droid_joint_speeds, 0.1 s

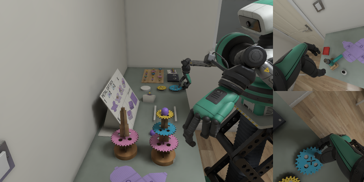R joints -45 40 56 85 -122 85 -39, 126 -684 25, 58 -4 -81, -81 7 -58, 8, tips 15 37 123, 23 61 125, 6 60 125, -10 40 63, -21 40 57. L joints 57 71 -21 114 63 -102 45, 459 379 407, 0 -2 -100, -93 -36 0, 59, tips 15 -10 124, 24 -84 126, 6 -84 126, -10 -40 66, -21 -39 60. Torso joints 325. Base. Camera 676 780 751, -11 -89 -44, -99 14 -3

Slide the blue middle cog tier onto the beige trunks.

[-0.03, -0.37, 0.27, 0.16, 0.19, -0.31, -0.31, 1.00, -0.001, -0.011, 0.011, 0.000, 0.000, 0.000, 0.000, 0.000, 0.000, 0.000, 0.000, 0.000, -0.002, -0.001, -0.010, -0.02, 0.02, 0.01, 0.00, 0.01, 0.01, 0.00, 0.39, 0.000, 0.000, 0.000, 0.000, 0.000, 0.000, 0.000, 0.000, 0.000, 0.000, 0.000, 0.000, 0.000, 0.000, 0.000, 0.000, 0.000, 0.000, 0.00]
